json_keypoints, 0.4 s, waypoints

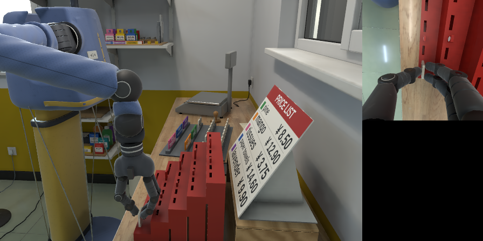R 647 -722 80, 6 1 -100, 98 16 6, 6, tips 0 -14 176, 15 15 177, -15 15 178. Base. Camera 950 -1421 586, -23 92 -30, 97 24 -1
{"arm": {"points": [639.9, -722.4, 199.7, 634.0, -723.6, 79.2, 659.7, -719.4, 80.7], "thumb": [0.0, -13.9, 175.9], "index": [15.2, 15.0, 177.4], "middle": [-15.2, 14.6, 177.5]}, "base": [0.0, 0.0, 0.000]}

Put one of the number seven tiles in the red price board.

{"arm": {"points": [640.4, -691.0, 237.7, 625.6, -694.9, 116.5, 669.5, -683.7, 119.3], "thumb": [0.0, -25.0, 176.0], "index": [15.2, 23.6, 177.5], "middle": [-15.2, 23.6, 177.6]}, "base": [-0.1, -0.1, 0.000]}
